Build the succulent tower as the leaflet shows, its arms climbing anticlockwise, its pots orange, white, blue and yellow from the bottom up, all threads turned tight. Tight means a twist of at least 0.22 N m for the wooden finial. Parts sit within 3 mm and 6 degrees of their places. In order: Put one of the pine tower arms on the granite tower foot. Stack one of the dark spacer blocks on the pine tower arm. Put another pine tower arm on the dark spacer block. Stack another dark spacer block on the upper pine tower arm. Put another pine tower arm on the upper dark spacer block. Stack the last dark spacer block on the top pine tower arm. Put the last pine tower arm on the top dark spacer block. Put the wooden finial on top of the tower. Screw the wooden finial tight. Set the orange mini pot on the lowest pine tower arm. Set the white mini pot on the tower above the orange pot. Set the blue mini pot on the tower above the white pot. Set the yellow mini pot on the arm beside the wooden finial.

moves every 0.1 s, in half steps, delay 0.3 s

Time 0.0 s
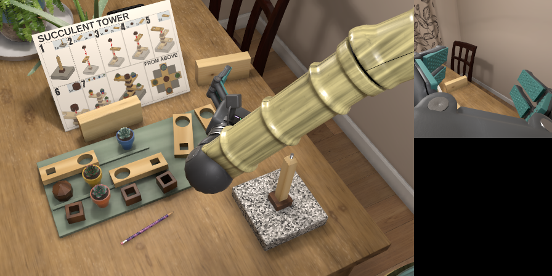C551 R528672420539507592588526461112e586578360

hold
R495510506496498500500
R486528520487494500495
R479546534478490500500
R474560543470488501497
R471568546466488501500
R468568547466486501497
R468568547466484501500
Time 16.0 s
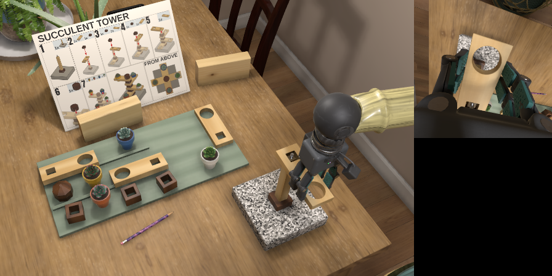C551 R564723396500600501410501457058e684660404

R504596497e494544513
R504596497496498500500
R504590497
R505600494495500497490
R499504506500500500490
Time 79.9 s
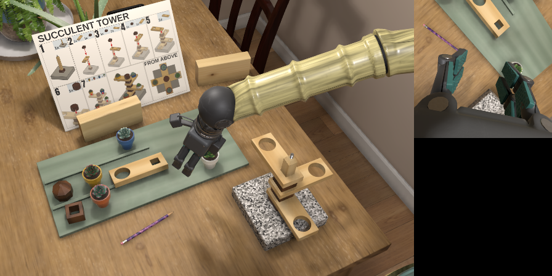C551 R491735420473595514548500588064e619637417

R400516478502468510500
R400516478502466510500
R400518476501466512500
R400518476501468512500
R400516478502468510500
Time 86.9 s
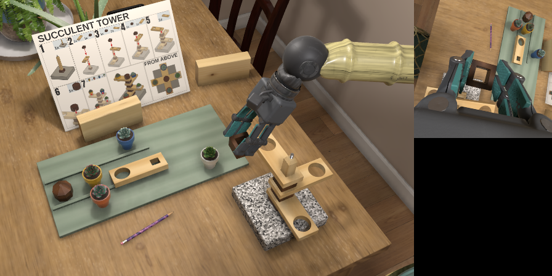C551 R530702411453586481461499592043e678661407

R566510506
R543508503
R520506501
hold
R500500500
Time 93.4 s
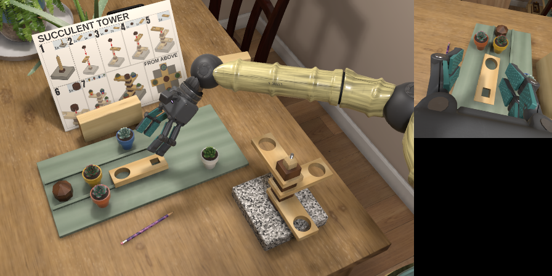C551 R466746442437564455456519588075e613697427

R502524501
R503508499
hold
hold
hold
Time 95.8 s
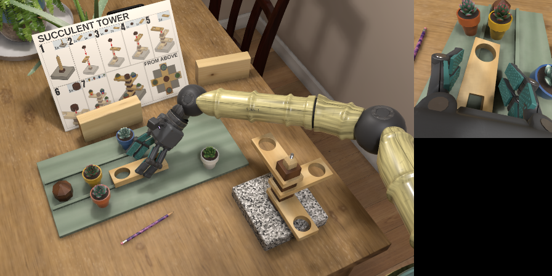C551 R460769442437563454458521588057e606709426

R500500500500500500490
R500500500500500500490
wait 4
R499478497
R501458498
R503444499
R505440498e511462505
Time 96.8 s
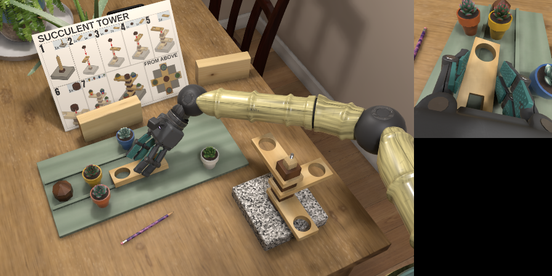C551 R460769442437563454458521588057e606708426

R511434496e515460505
R520428490e531460504
R537424484502498501500e552456503
R552422481504498502500e564452502
R561418476503500504500
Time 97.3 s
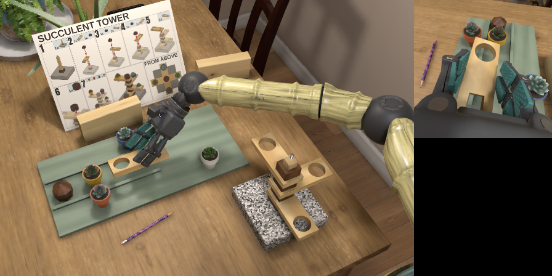C551 R462753442437563455458521588057e611698427

R564422473503500504500
R569428472504498502500
R571428472504498502500
R575432470504498502500
R578438469504500502500
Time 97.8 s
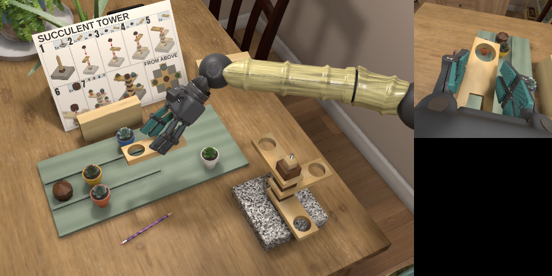C551 R477732435435563457458517589057e632686426

R582444469504500502500
R585448468504498502500
R586452466505498503500
R588456465505498503500
R591464464505500503500
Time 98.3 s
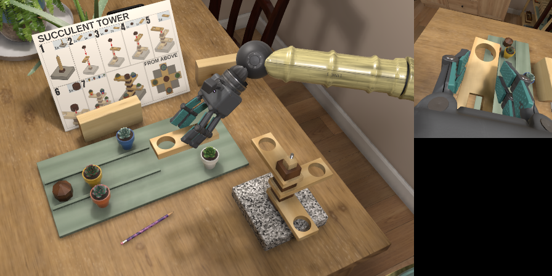C551 R498715427433563461458512590057e656678420

R594474463504500502500
R596484462505498503500
R595492464505498503500
R591500464504498502500
R583504467504498500500
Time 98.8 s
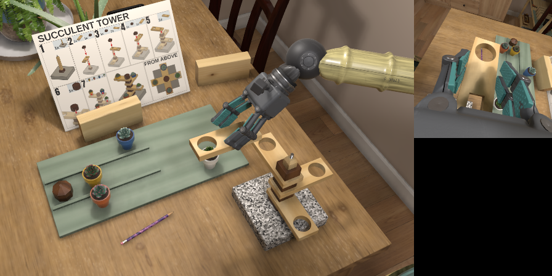C551 R523705417431564464458505591057e682676408

R561506476504500500500
R539504484502500501500
R518502491
hold
R500500500
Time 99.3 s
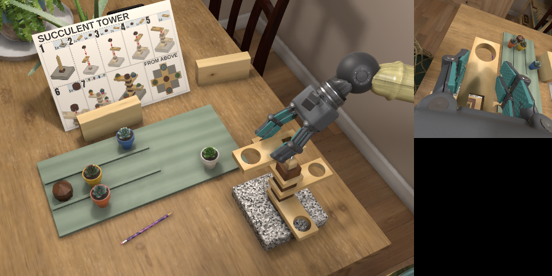C551 R544705409430564468458500591057e700679395

hold
R500502500
R500512500503500499500
R498524499
R498528499
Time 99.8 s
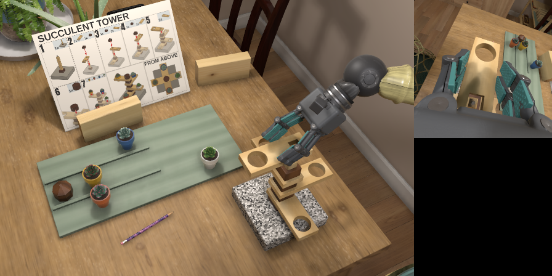C551 R546705408430564467458500591057e701680394

R500528500
R500524500
R498520499
R498518499
R498516499
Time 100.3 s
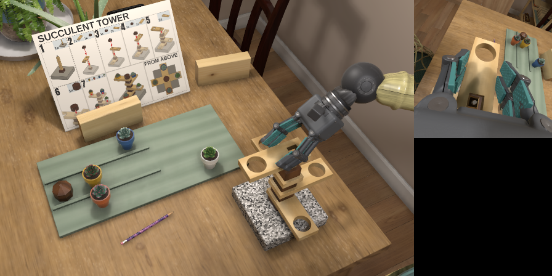C551 R546712409430564468458500591057e701681394

R500516500
R500516500
R500518500
R500518500
R500516500
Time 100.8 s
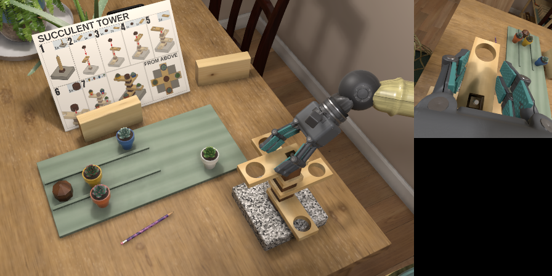C551 R546717409430564468458500591057e701683394

R500514500
hold
hold
R500500500
hold
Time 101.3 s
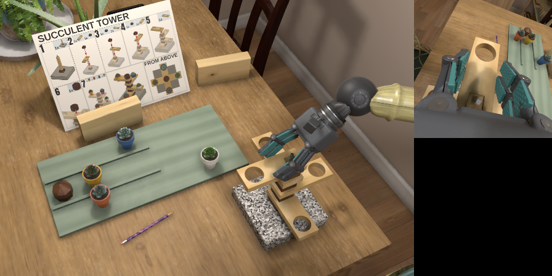C551 R546721409430564468458500591057e701683394

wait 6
R500500500500500500513
hold
hold
hold
hold
hold
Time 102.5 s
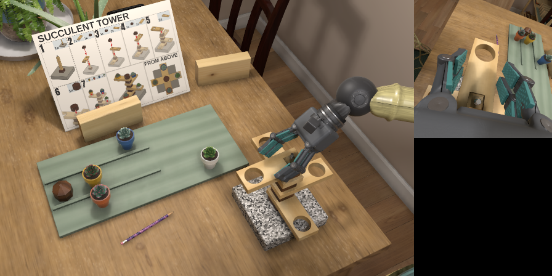C551 R546721409430564467458500591070e701683394

hold
hold
R496498498
R496498498502500501500
hold
R499500497
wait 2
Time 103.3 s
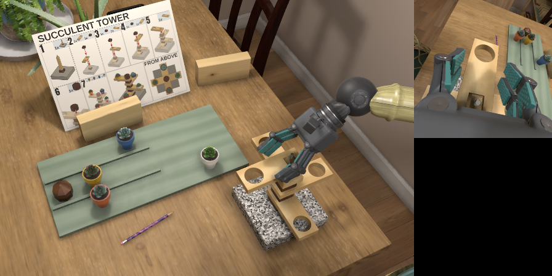C551 R545721409430564468458499591070e701683394

R500488500
R500470500
R491454500501500498500
R476446499503498495500
R450448502504496491500
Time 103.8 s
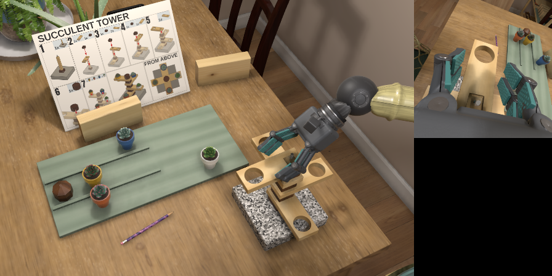C551 R546718409430564468458499591070e701683394

R422460504506492487500
R404468505507490486500
R397472506510490485500
R397480506511490483500
R396486507511492483500
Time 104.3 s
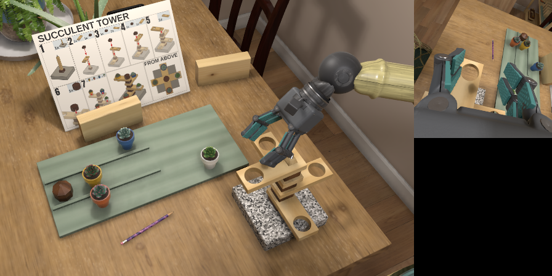C551 R530706410438572467453499588070e683672407

R394496508510492485500e371460542
R395506506511490486497e370468534
R396514507512490484500e369472527
R398520508512492484500e370474519
R398528508513492486500e372478511
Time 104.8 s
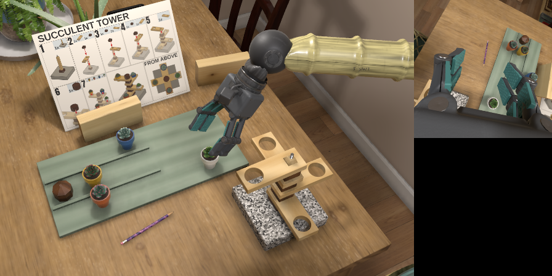C551 R501703412454583469444500583070e647660420

R401532507513490486500
R403536508513490486500
R403540508512492488500
R404546509512492488500
R408550511514492489500
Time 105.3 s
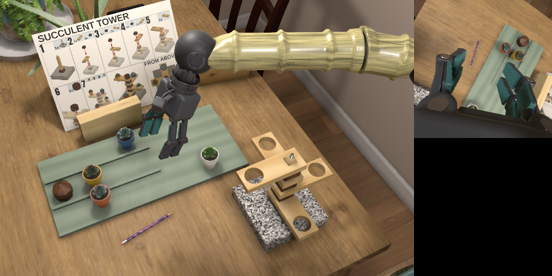C551 R474711415470592475436500577067e611655423

R411554510514492489500
R414560507512492488500
R416566508513492491500
R418568509513492491500
R421570511513494491500
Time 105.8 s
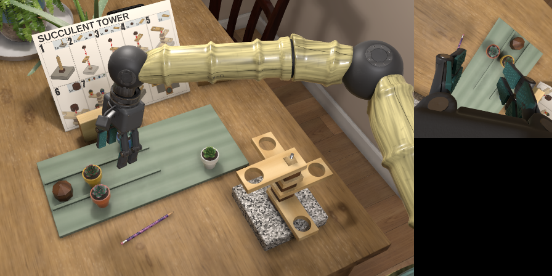C551 R448725417483597482430500571067e578658418

R422572509513494491500
R424574510512492493500
R425574508512492493500
R429572510512494493500
R432570507512494493500
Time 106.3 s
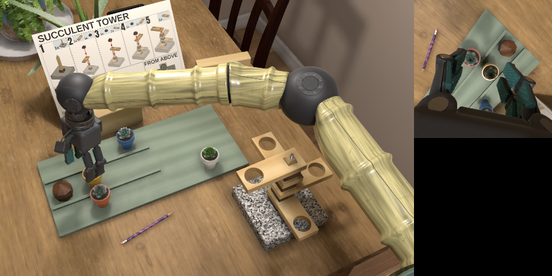C551 R426744420493599491424500565067e548668407

R446558507510494494500
R463542507508496497500
R482522505
hold
R501502503503500499500
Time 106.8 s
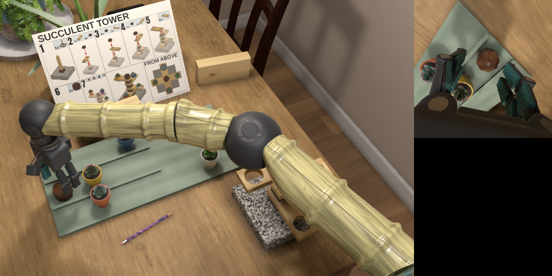C551 R410760421500600499421501561067e525682392

hold
hold
R501512503
R500530504499498502500
R498542504
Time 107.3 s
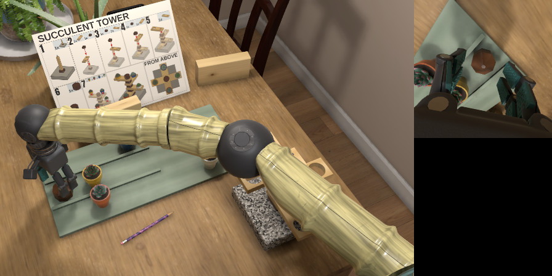C551 R409761421500600501421500561067e523683390

R499542502
R500534500
R500522500
R500514500
hold
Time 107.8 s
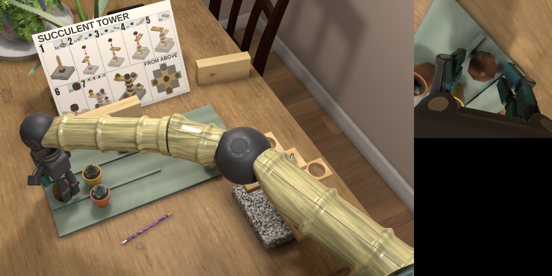C551 R409771422500600500420500560067e523689390

hold
R501498498500500500460
R501500498500500500460
R500500500500500500460
R500500500500500500460
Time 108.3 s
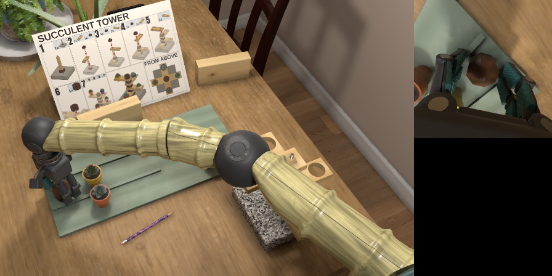C551 R409773422500600500420500560064e522690390

R500500500500500500490
R500500500500500500490
R500500500500500500490
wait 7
R502500501
hold
hold
R500496500
R500480500
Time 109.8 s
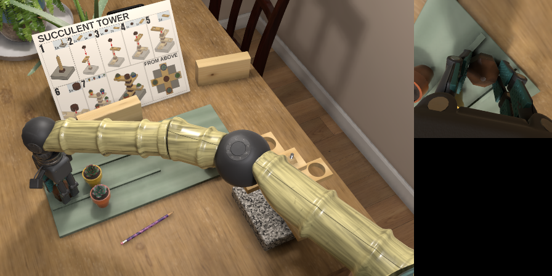C551 R409773422500600500420500560049e523690390

R501460498
R501448498
R501444498
R505440498500498500500
R514438498
R530434499500494500500e531446528
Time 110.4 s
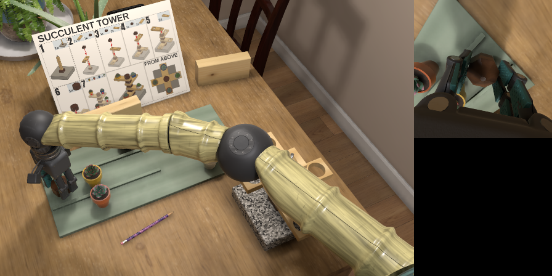C551 R409764422500600500420499560049e524684391

R545438500498490499500e555442538
R565446498498488499500
R586458497498484499500
R598464499498482499500
R601470498498480499500
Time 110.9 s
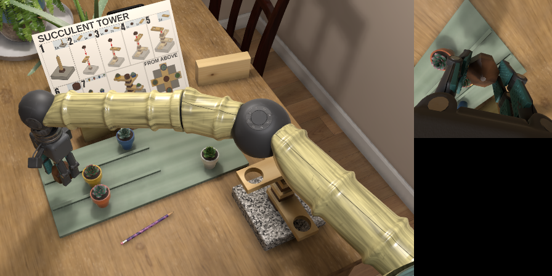C551 R417747422499600501417499556049e537669400

R599472497499480497500
R601472498497480496500
R601470498496480498500
R604472497498480499500
R604472497499480497500
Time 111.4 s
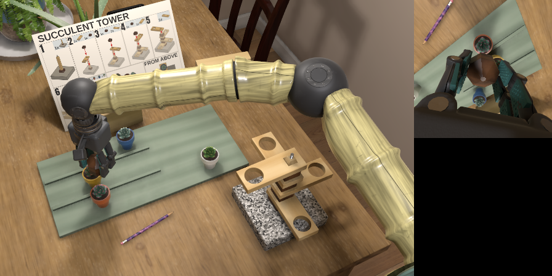C551 R443738421499600501408499540049e565657414

R601472498499480497500
R601472498499482497500
R601472498499482497500
R602472496499480497500
R601472498499480497500
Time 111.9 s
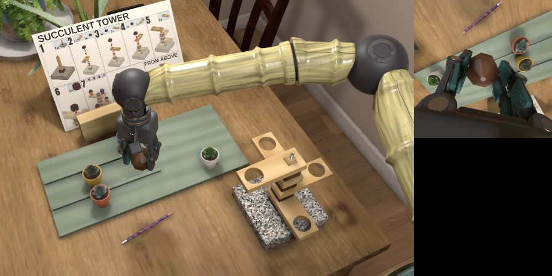C551 R471730420499600501402499522049e593650420

R601472498498480499500
R601472498498480499500
R604472497499480497500
R602472496499480497500
R601472498499480497500
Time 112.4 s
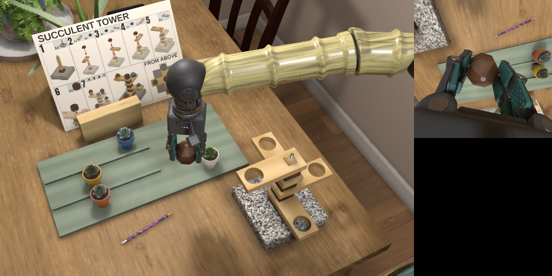C551 R499722419498600501400498504049e622647421

R601472498499480497500
R601472498499482497500
R601472498499482497500
R595472497499482497500e594514472
R586476497499482497500e584520474
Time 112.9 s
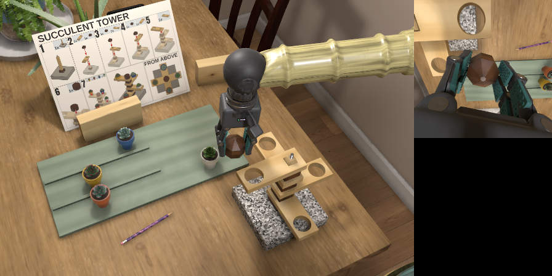C551 R527714418499600501401499485049e651646415

R565484498499486497500e564514478
R542488500498492499500
R520494501
R504498500501498498500
hold
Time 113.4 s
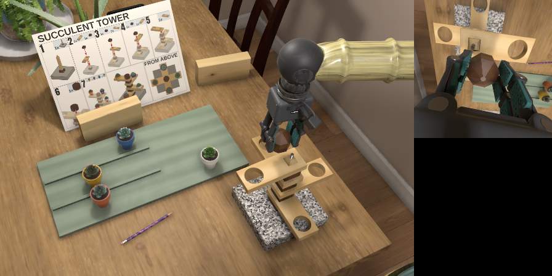C551 R550708418499600500404499471049e671650408

hold
R512508488
R522516477
R521524479
R513528486
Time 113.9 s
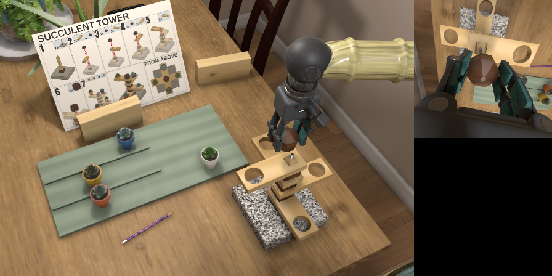C551 R551707417500600500405500469049e672650408

R504526493498500499500
R499518497
R498512499
R498512499
R500512500
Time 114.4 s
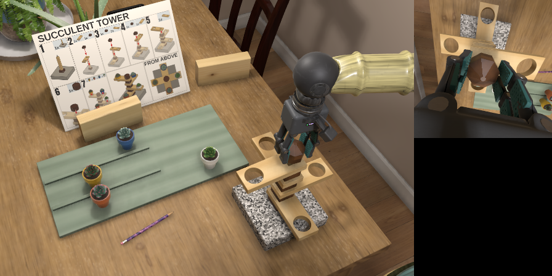C551 R555714413500600500405500469049e675653407

R500510500
R500506500
hold
hold
R500504500500516500500
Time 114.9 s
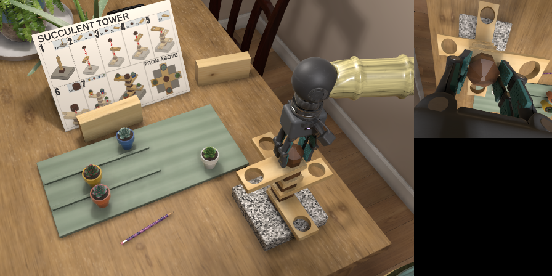C551 R555717413500600500405500469049e675654407

R498504499500536500500
R498506499500564500500
R498506499499590502500e499494497
R497506501499600502500
R499506502497602501500
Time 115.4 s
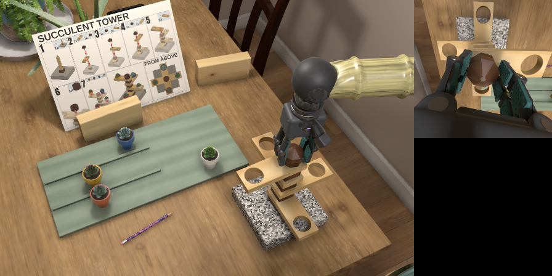C551 R555717413500600500400500496049e675652407

R499506502497604501500e502490496
R499506502499604502500
R499506502499604502500
R499506502499604502500
R499506502499604502500e500488496
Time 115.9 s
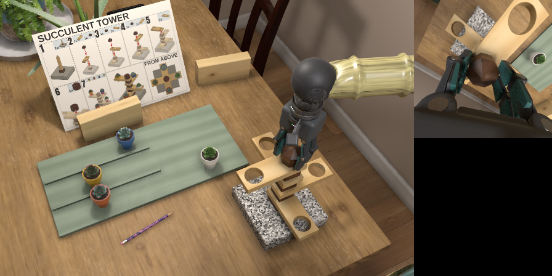C551 R555717413500600500440500580049e675649406

R499506502499604502500
R499506502499604502500
R499506502497604501500e500488496
R499506502497604501500
R499506502496602503500
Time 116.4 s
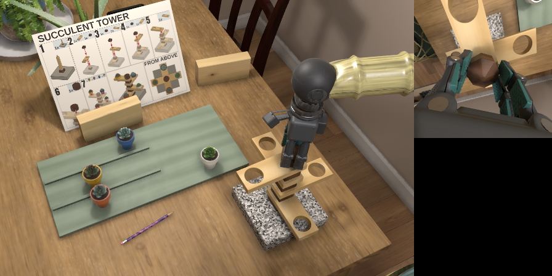C551 R555717413500600500534500594049e674644404

R499506502496602503500e503488495
R499504502496604503500
R501504503498604504500
R501504503498604504500e502486492
R501504503498604504500
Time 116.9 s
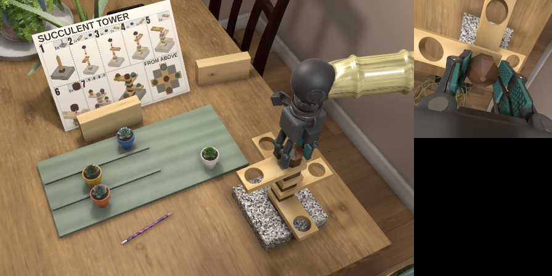C551 R555717413501600500597499524049e673639402

R501504503498604504500
R500504500498604504500e500482491
R500504500501600503500
R502504501501582503500
R502504501501560503500
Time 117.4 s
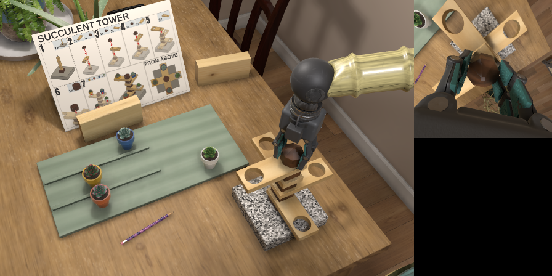C551 R555717413501600499574499433049e672633400

R502504501502532501500
R502504501502510501500
hold
hold
R500500500500500500500
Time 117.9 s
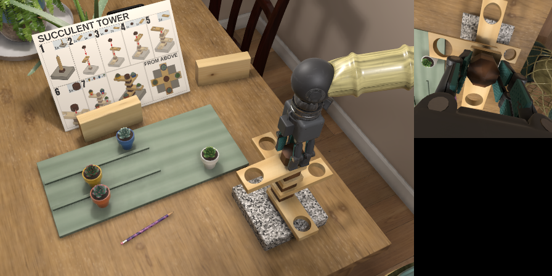C551 R555717413500600499536499407049e671629399

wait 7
R500500500500500500513
hold
hold
hold
R498500499500496500500
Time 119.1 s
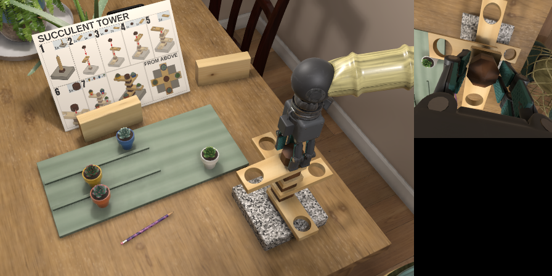C551 R555717413500600499536499407062e671629398

R498506499502484501500
R499510502502464501500
R500508500501434498500
R500502500501408498500
R498500499503398499500e510530512
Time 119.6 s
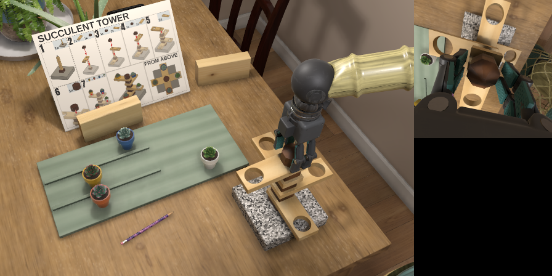C551 R555718414500600500549500413062e671630399

R498500499502398501500
R500500500500396500500
R500500500501396498500
R499498497503398499500e503524508
R499500497503398499500
